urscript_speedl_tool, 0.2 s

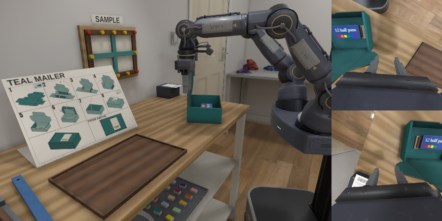R 151 199 1256, 2 100 -1, -5 -1 -100, 45. L 82 199 863, 3 100 1, -30 2 -95, 44. Base. Camera 380, -1 32 95, 100 2 0

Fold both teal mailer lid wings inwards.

speedl(in_tool([0.012, 0.024, 0.008, -0.20, -0.04, -0.84]), a=5) # right
rq_move(148) # right
speedl(in_tool([0.013, -0.029, 0.008, 0.17, -0.08, 0.82]), a=5) # left
rq_move(149) # left
set_base([0.000, 0.000, 0.00])
